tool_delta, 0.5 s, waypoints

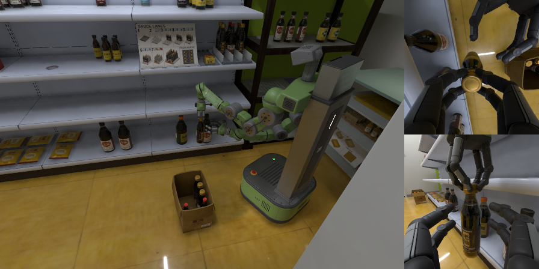R 83 991 1434, -89 0 46, 46 0 89, 64, tips 19 -40 146, 18 40 146, -18 40 147, -18 -40 146. L 15 943 1468, 0 100 0, 7 0 -100, 12, tips 19 13 145, 18 -14 145, -18 -16 145, -18 17 145. Base. Camera 1489, 2 60 80, 100 -3 0

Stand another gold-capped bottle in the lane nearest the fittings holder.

R500500500500500500499t500500500i500500500m500500500r500500500 L501500497500500477488t497472484i503541471m503543471r503457471 B500500500
